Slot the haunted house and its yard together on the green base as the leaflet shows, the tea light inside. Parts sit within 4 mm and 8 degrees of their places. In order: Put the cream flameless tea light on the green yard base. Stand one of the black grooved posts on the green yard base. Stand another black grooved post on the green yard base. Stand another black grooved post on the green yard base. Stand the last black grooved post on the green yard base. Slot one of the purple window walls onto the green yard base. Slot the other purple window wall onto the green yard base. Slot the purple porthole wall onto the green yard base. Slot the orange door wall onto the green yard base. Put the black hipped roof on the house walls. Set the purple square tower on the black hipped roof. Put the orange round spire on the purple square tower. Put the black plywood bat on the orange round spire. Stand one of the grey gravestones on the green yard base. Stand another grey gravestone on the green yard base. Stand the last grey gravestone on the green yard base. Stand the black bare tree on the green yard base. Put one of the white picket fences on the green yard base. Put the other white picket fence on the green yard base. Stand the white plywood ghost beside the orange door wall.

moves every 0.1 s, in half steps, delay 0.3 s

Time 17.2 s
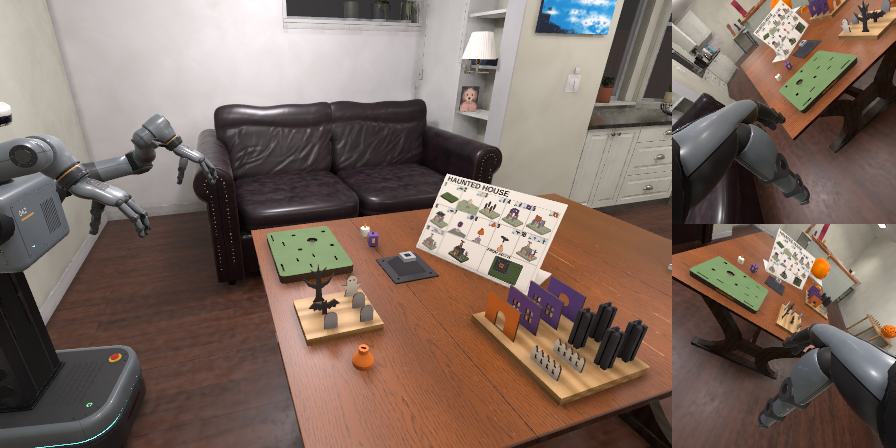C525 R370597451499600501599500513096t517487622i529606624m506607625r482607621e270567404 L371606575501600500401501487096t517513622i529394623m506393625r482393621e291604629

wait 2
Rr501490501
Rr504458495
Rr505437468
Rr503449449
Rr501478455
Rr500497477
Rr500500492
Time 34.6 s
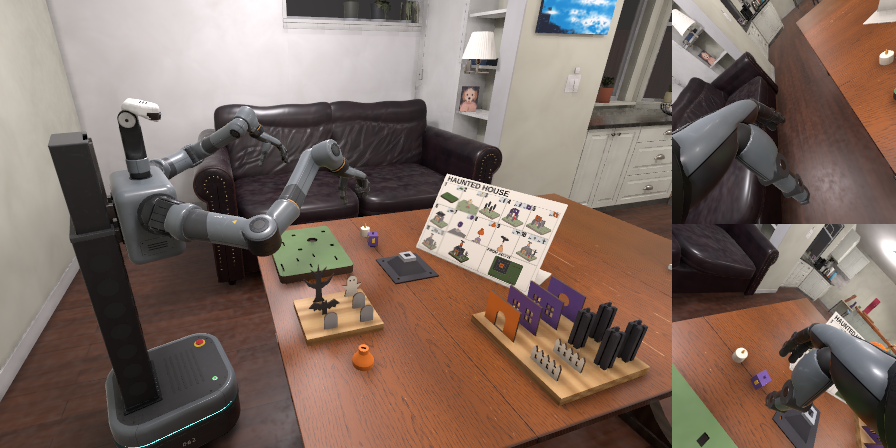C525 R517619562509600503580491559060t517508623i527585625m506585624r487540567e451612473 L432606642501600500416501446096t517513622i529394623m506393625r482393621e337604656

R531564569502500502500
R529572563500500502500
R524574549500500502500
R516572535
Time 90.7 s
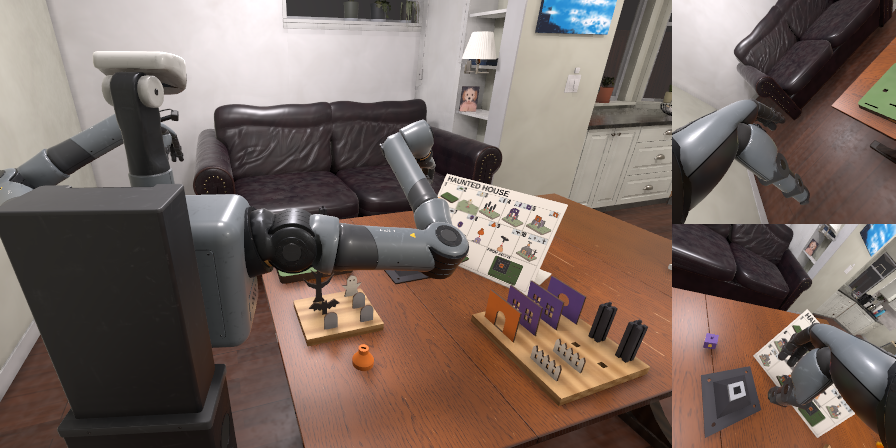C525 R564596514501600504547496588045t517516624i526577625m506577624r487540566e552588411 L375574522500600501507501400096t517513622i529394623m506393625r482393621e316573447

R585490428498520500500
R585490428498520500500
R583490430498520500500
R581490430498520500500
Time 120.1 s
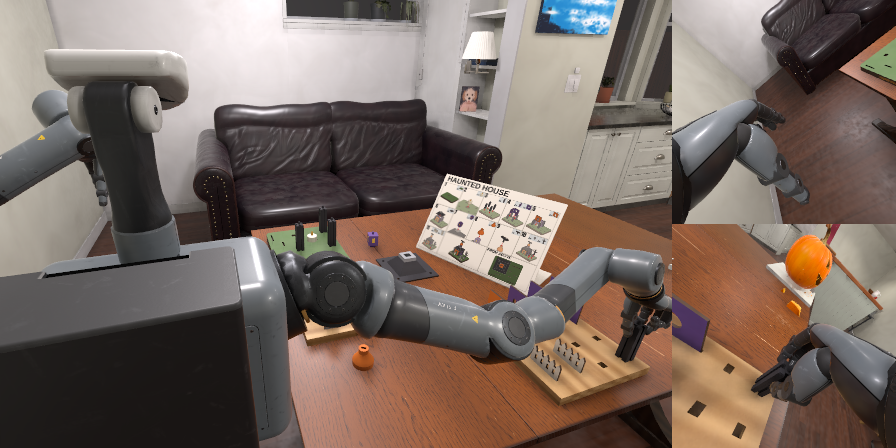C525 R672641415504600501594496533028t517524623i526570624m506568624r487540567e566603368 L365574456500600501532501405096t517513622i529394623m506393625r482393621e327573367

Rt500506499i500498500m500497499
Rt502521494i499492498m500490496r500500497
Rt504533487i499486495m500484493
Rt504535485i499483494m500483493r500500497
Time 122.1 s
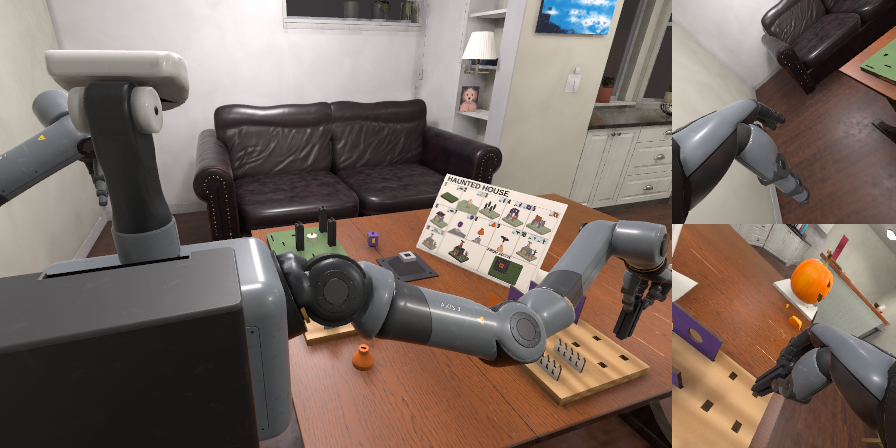C525 R666624419505600501590495544019t516529623i525565624m506564624r487542557e568600363 L365574456500600501532501405096t517513622i529394623m506393625r482393621e327573367

R409472560500480502500
R407474560500480502500
R405476562500480502500
R405478562500480502500e498504508
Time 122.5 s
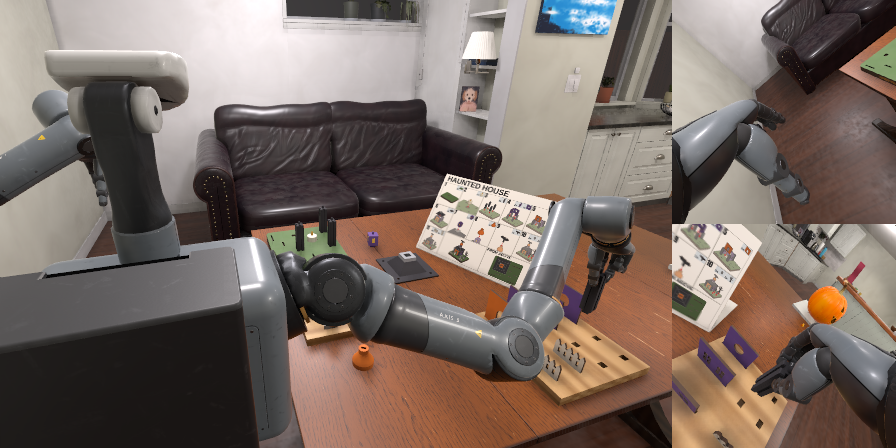C525 R648615430505600502581495559019t516529623i525565624m506564624r487542557e566605360 L365574456500600501532501405096t517513622i529394623m506393625r482393621e327573367

R407482558500482502500
R405484556500482502500
R405486554500482502500t506535485r500501500
R405484556500482502500
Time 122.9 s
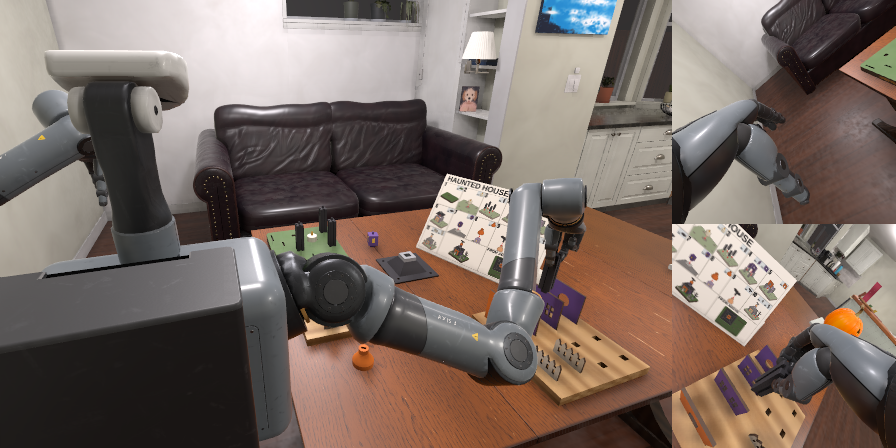C525 R628610443504600502571495570019t516529623i525565624m506564624r487542557e565607361 L365574456500600501532501405096t517513622i529394623m506393625r482393621e327573367

R407486554500482502500
R407486554500482502500
R405488554500482500500e503490524
R407488554502482500500e505484524
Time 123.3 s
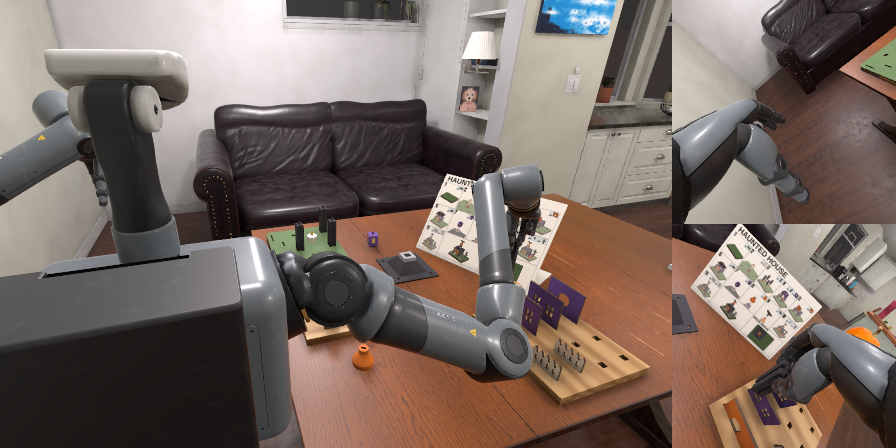C525 R608607455503600502562496579019t517529623i525565624m506564624r486543557e564608365 L365574456500600501532501405096t517513622i529394623m506393625r482393621e327573367

R408490552502482502500e503488530
R407490554500482502500
R407490554500482500500
R407492554500484500500
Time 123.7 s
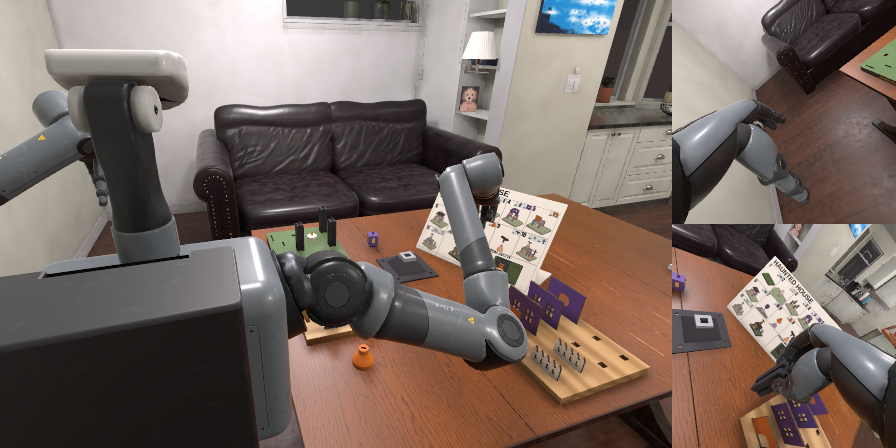C525 R588604467503600503551496586019t517529623i525565624m506564624r486543557e565606370 L365574456500600501532501405096t517513622i529394623m506393625r482393621e327573367

R405492554502484500500
R408492552502482502500
R408492552500482502500
R407494554500482500500
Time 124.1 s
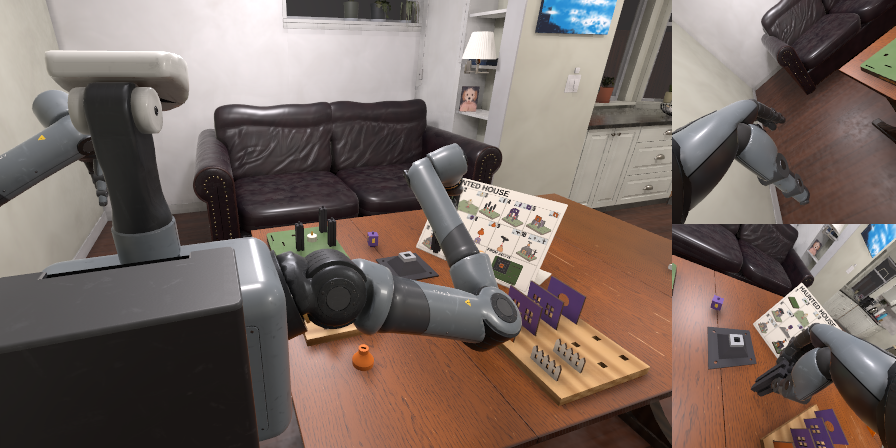C525 R568602479503600503539497592019t517529623i525565624m506564624r486543557e565602379 L365574456500600501532501405096t517513622i529394623m506393625r482393621e327573367

R405494556502482500500
R405494554502482502500
R407494554502482502500
R407494554502482500500
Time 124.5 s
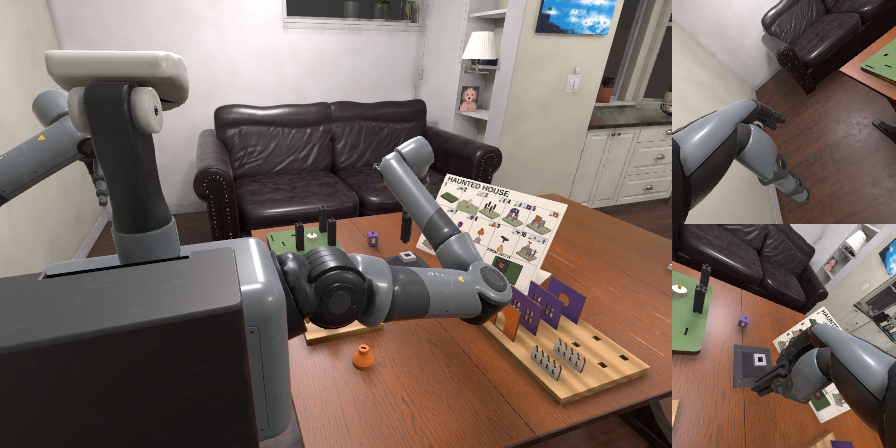C525 R548601490502600503527497596019t517529623i525565624m506564624r486543557e564596389 L365574456500600501532501405096t517513622i529394623m506393625r482393621e327573367

R407496554500482500500
R405496554502482502500
R405496554502482502500
R405498554502482502500
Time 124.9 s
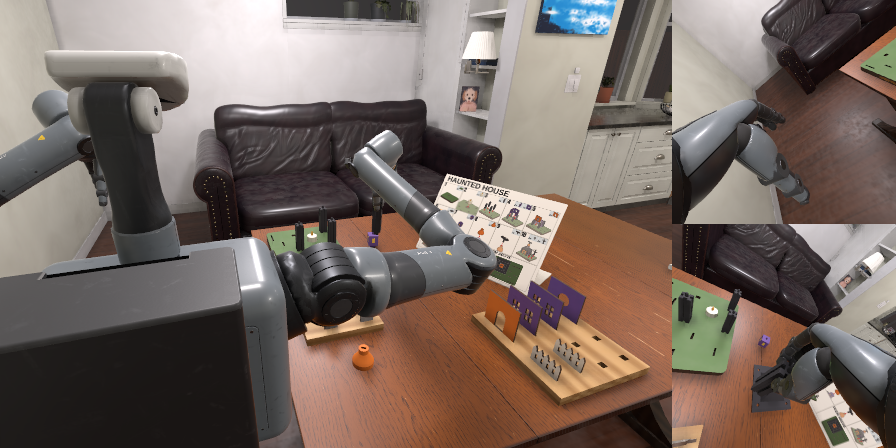C525 R528600502502600503514497599019t517529623i525565624m506564624r486543557e560588401 L365574456500600501532501405096t517513622i529394623m506393625r482393621e327573367

R405498556502480500500
R405498556502480500500
R405498554502480500500
R404498554502478502500
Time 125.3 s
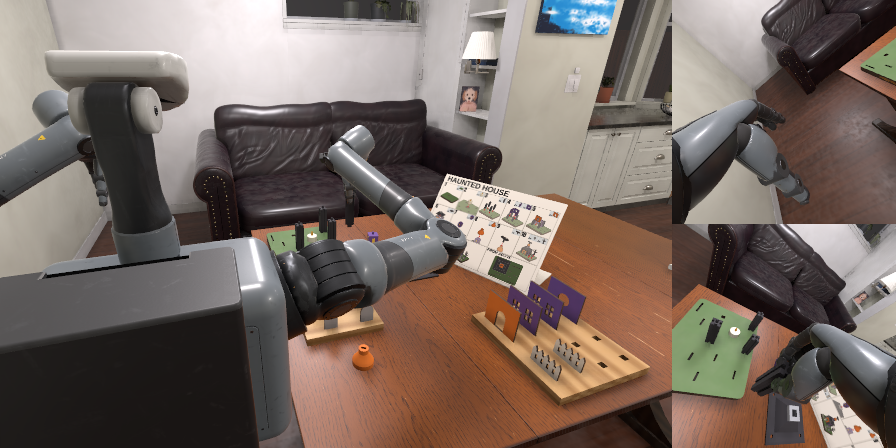C525 R508600514501600503501497600019t517529623i525565624m506564624r486543557e550587416 L365574456500600501532501405096t517513622i529394623m506393625r482393621e327573367

R410498550502478502500
R418500546502480500500
R430500541502482500500
R440500533502482500500
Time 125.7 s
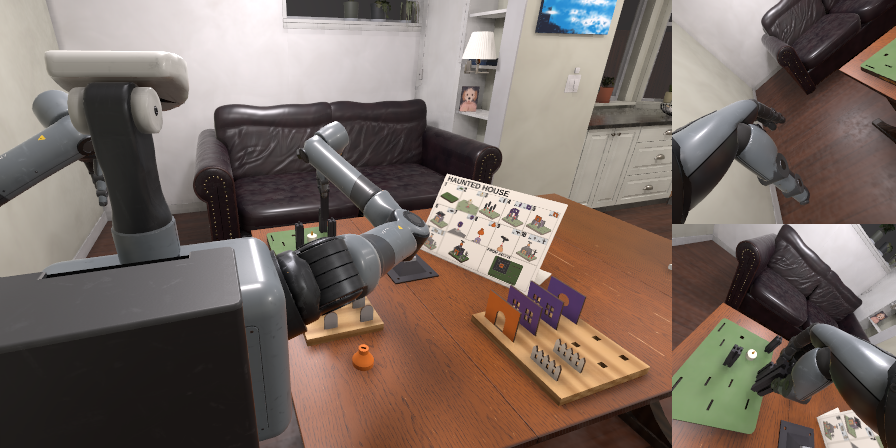C525 R488599526500600503486497599019t517529623i525565624m506564624r486543557e534588429 L365574456500600501532501405096t517513622i529394623m506393625r482393621e327573367

R453500526502480500500
R463500520500480500500
R479500511
hold
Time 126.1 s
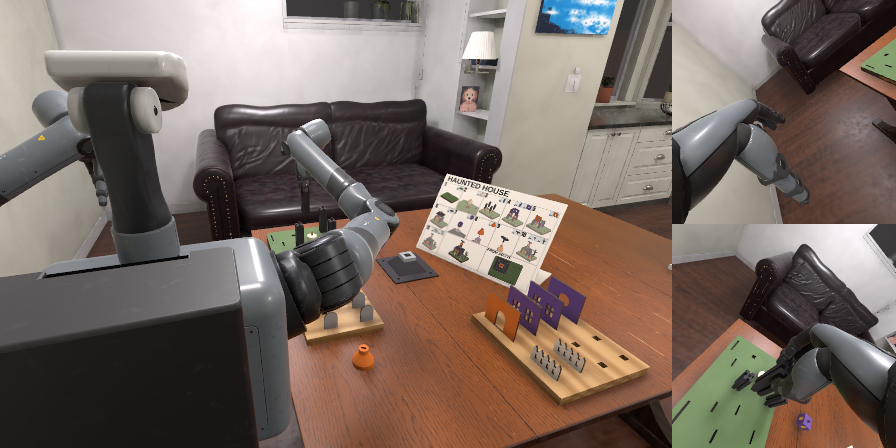C525 R473599535500600503472497596019t517529623i525565624m506564624r486543557e520585437 L365574456500600501532501405096t517513622i529394623m506393625r482393621e327573367

R500500500502500500500
hold
B501500500
B508500500
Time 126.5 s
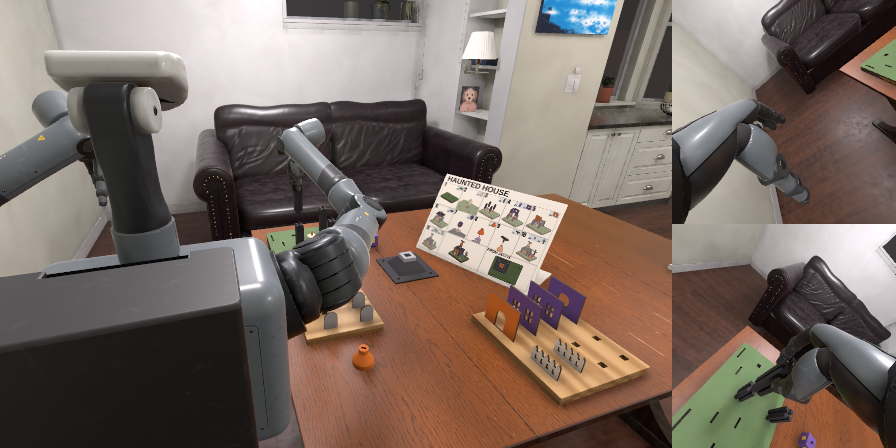C525 R467600538500600503464497593019t517529623i525565624m506564624r486543557e515584439 L365574456500600501532501405096t517513622i529394623m506393625r482393621e327573367

B521500500
B535500500
B546500501
B552500501
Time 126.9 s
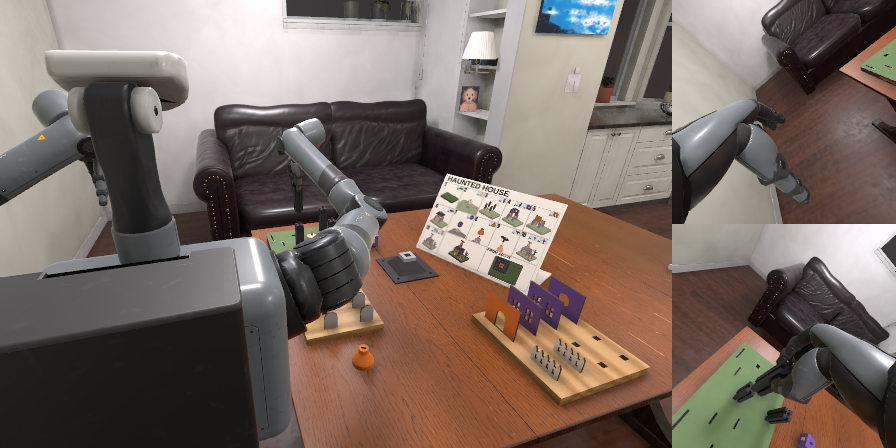C525 R468599538500600504464496593019t517529623i525565624m506564624r486543557e515584440 L365574456500600501532501405096t517513622i529394623m506393625r482393621e327573369

B553500501
B549500500
B539500500
B526500500
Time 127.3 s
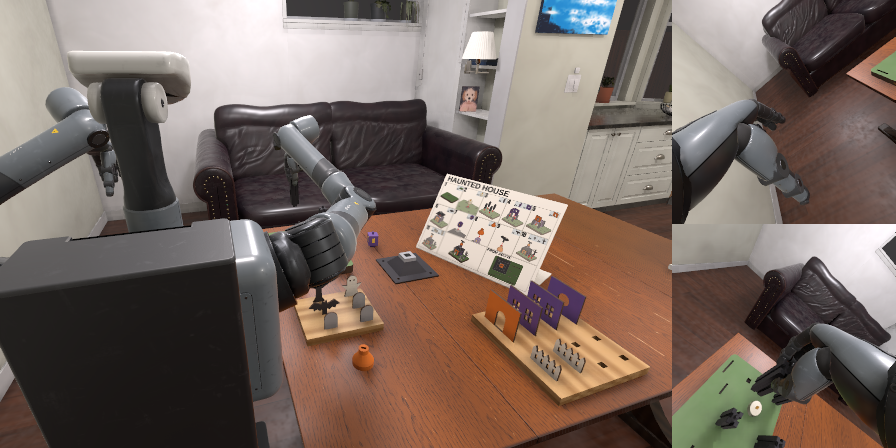C525 R462600556500600504464496593019t517529623i525565624m506564624r486543557e509584457 L359574474500600501532501405096t517513622i529394623m506393625r482393621e321573386

B511500500
R502492490
hold
hold
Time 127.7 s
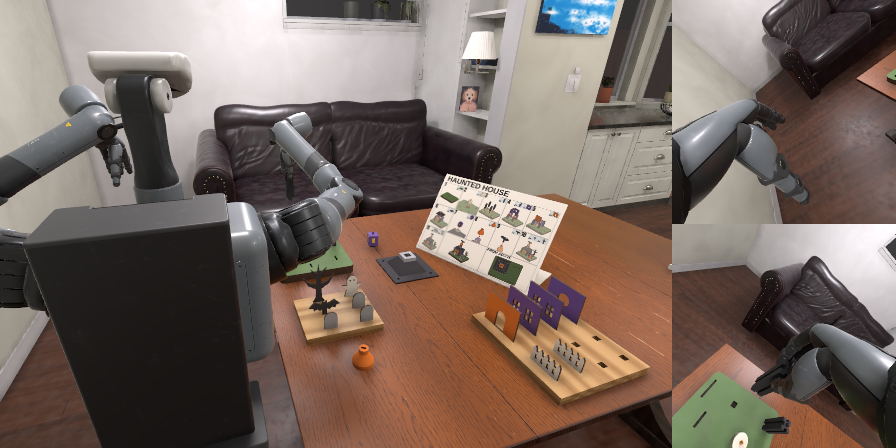C525 R456600573500600503464497593019t517529623i525565624m506564624r486543557e503584473 L353575491500600500532500405096t517513622i529394623m506393625r482393621e316573402

hold
hold
hold
hold
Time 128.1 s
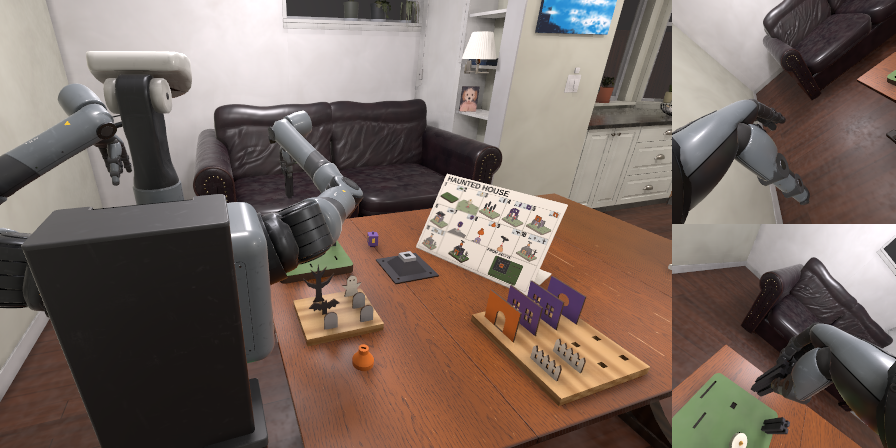C525 R456599572500600504464496593019t517529623i525565624m506564624r486543557e503584473 L353574490500600501532501405096t517513622i529394623m506393625r482393621e315573402

R502510494
R504526496
R506546496
R504556494
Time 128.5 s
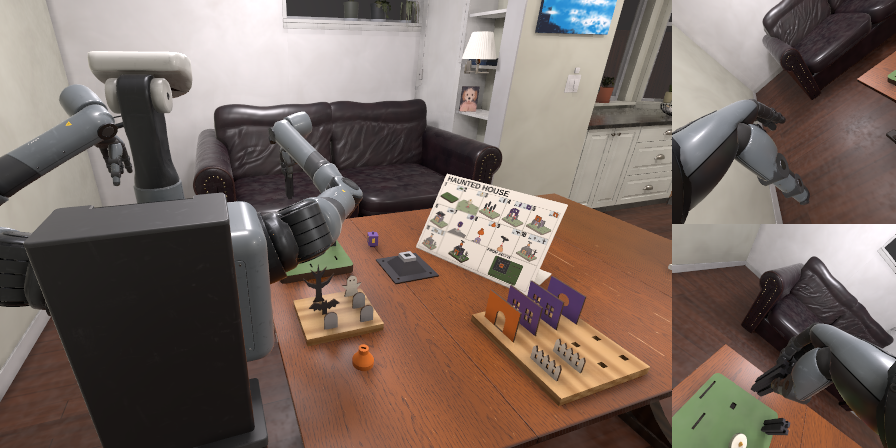C525 R456599573500600504464496593019t517529623i525565624m506564624r486543557e503584473 L353574491500600501532501405096t517513622i529394623m506393625r482393621e315573402

R506574490
R504580492
R504582496
R502574500
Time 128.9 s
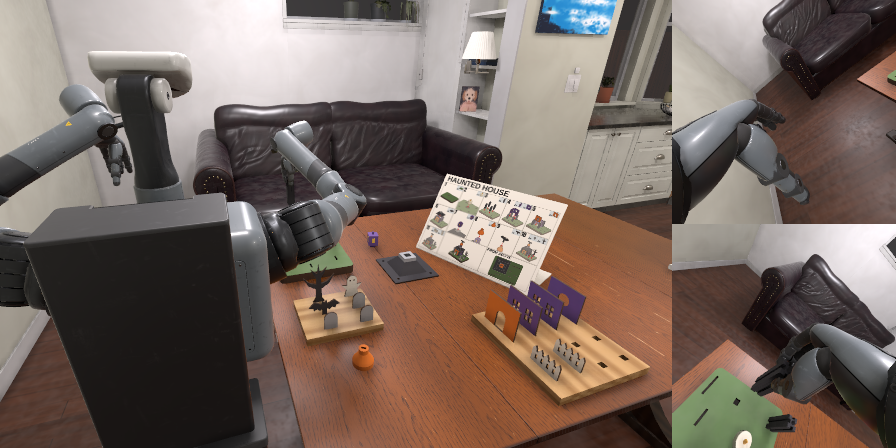C525 R457608571500600504464496593019t517529623i525565624m506564624r486543557e506589472 L353574491500600501532501405096t517513622i529394623m506393625r482393621e315573402

R500562502
R500548502
R500536502
R498526502
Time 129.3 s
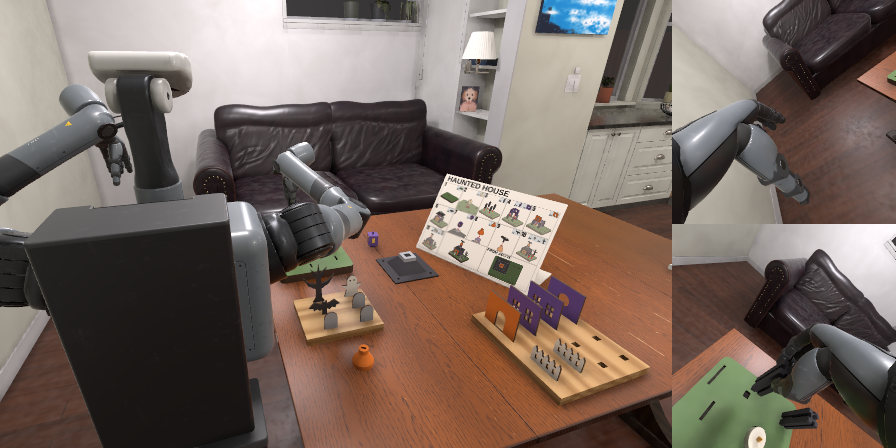C525 R458625570500600504464496593019t517529623i525565624m506564624r486543557e509597469 L353574491500600501532501405096t517513622i529394623m506393625r482393621e315573402

R498512502
hold
hold
hold
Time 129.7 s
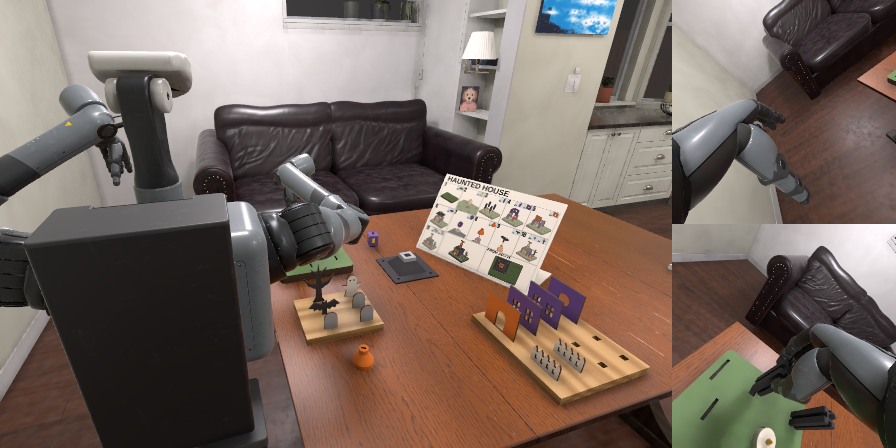C525 R458634571500600504464496593019t517529623i525565624m506564624r486543557e508600468 L353574491500600501532501405096t517513622i529394623m506393625r482393621e315573402

hold
R502502498
R502504498498500500500
R504506496
R502506496
R502508498
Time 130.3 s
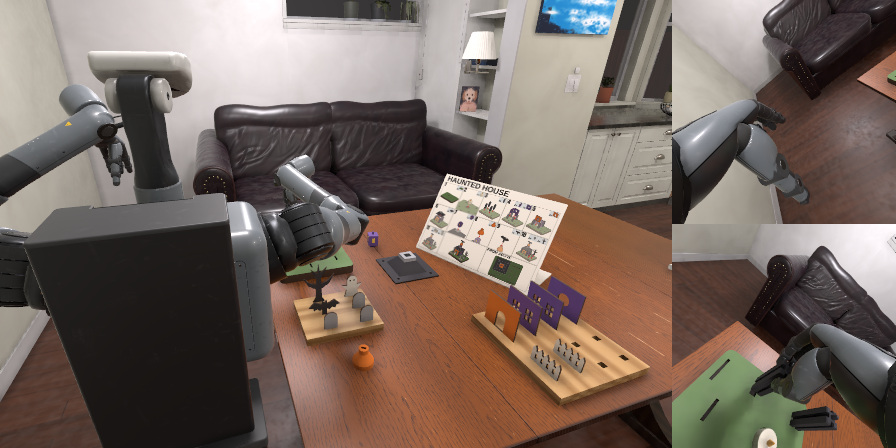C525 R458634571500600504464496593019t517529623i525565624m506564624r486543557e508601468 L353574491500600501532501405096t517513622i529394623m506393625r482393621e315573402

R500510498
R500512498
R500512500
hold
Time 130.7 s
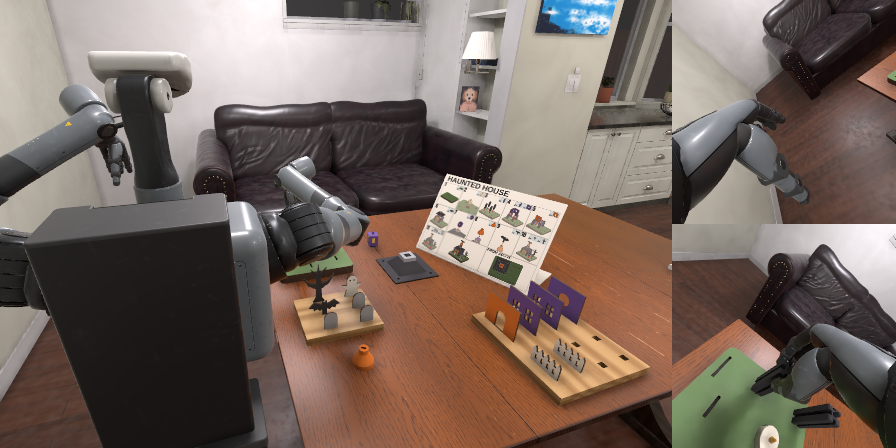C525 R458636570500600503464497593019t517529623i525565624m506564624r486543557e508601467 L353574491500600501532501405096t517513622i529394623m506393625r482393621e315573402

hold
R498498500500498500500
hold
hold
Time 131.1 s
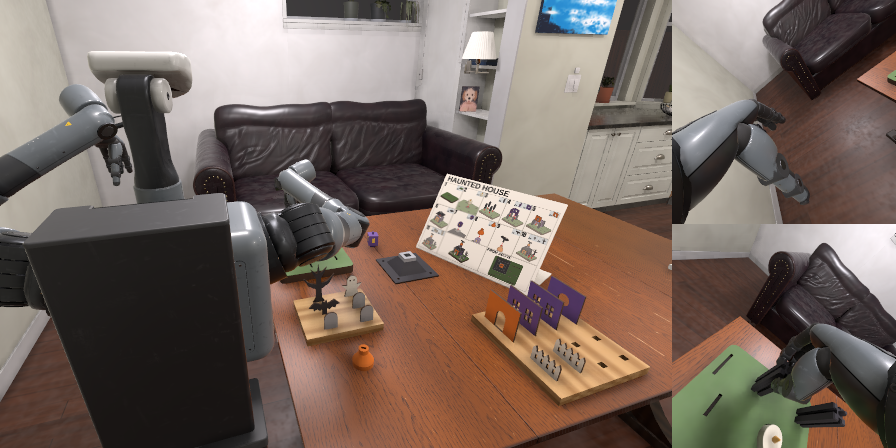C525 R459638570500600503464497593019t517529623i525565624m506564624r486543557e508602467 L353574491500600501532501405096t517513622i529394623m506393625r482393621e315573402

R500502500
R500506500
R500510498
R500508498
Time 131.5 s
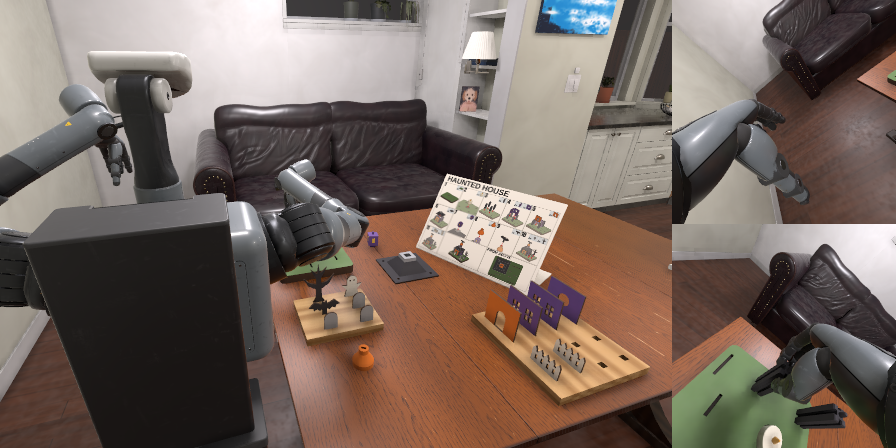C525 R458638570500600503463497593019t517529623i525565624m506564624r486543557e508602467 L353574491500600501532501405096t517513622i529394623m506393625r482393621e315573402

R500504500
hold
hold
hold
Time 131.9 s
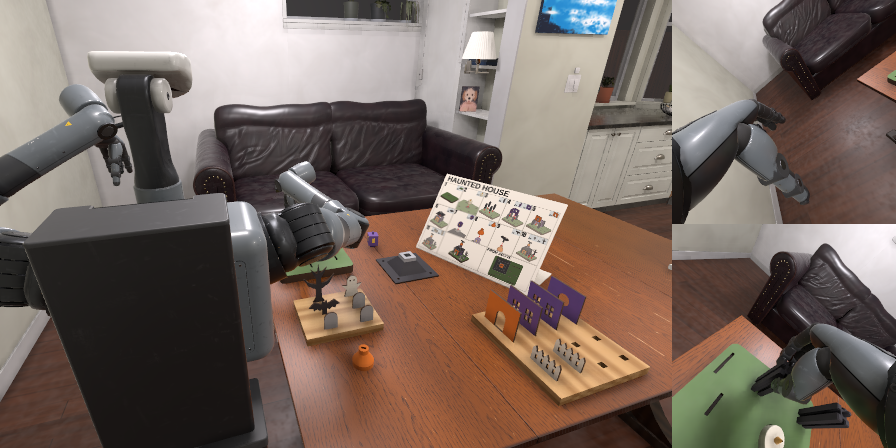C525 R458640570500600503463497593019t517529623i525565624m506564624r486543557e508603467 L353574491500600501532501405096t517513622i529394623m506393625r482393621e315573402

Rt502519494i499491497m500491496
R500498498t500501500i500499500m500499500
Rt500499500i500501500m500501500
R502498500t500499500i500502500m500501500
Rt500499500i500502500m500502500
R500496500t500498500i500502500m500502500
R500486500t500492499i501508500m500509499r500499504
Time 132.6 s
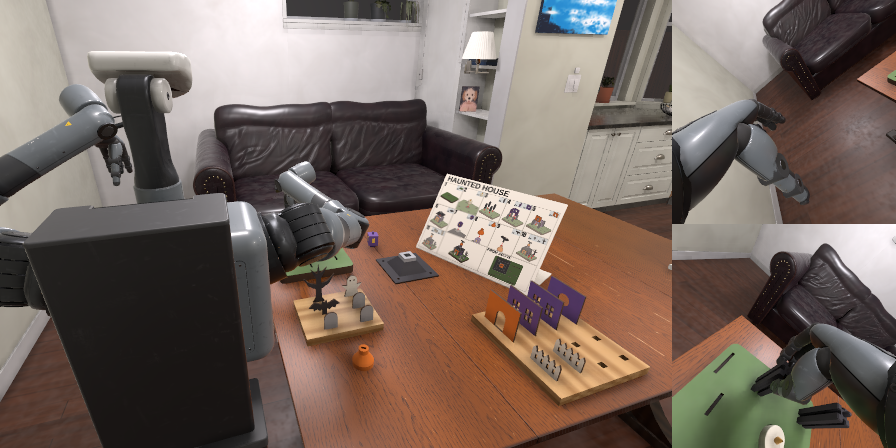C525 R458640570500600503463497593023t517526624i525566624m506565625r486543557e508603467 L353574491500600501532501405096t517513622i529394623m506393625r482393621e315573402

R500472498t500490500i501510500m500510500r500499505
R500454498500504500500t500493500i501507500r500499505
R504442492500508500500r500499505e514476503
R524444465500518500500r500499504
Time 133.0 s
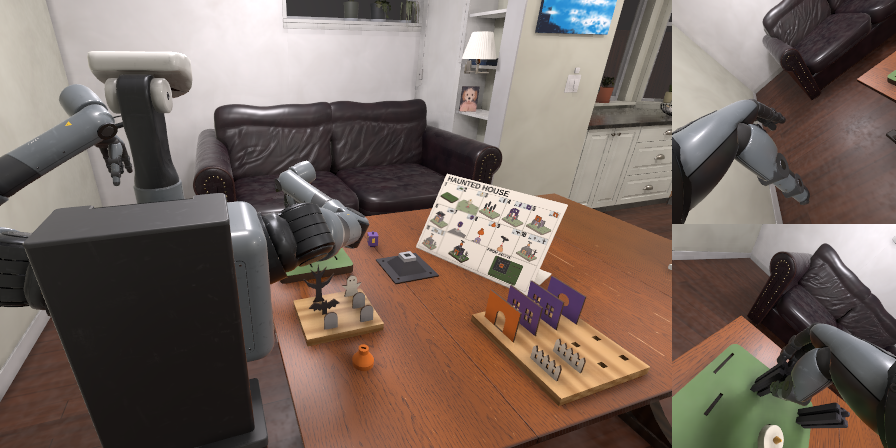C525 R458639570500600503463497593030t517523624i526570624m506569624r486543558e508602467 L353574491500600501532501405096t517513622i529394623m506393625r482393621e315573402

R543456436500526500500r500499504
R556468418500528500500
R562474413500526500500
R564482411500524500500
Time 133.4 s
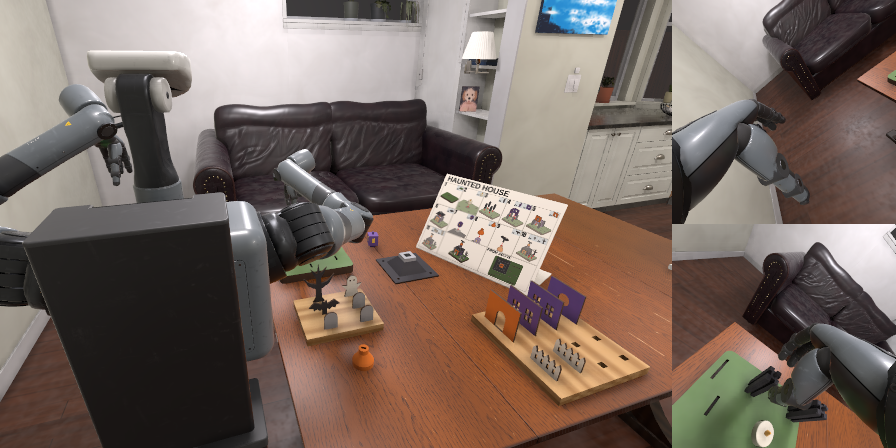C525 R460628567500600503470497595044t517516624i526577624m506576625r487541564e513599466 L353574491500600501532501405096t517513622i529394623m506393625r482393621e315573402

R564486415500522500500
R564488415500520500500
R566490415498520500500e571480427
R570490415498520500500
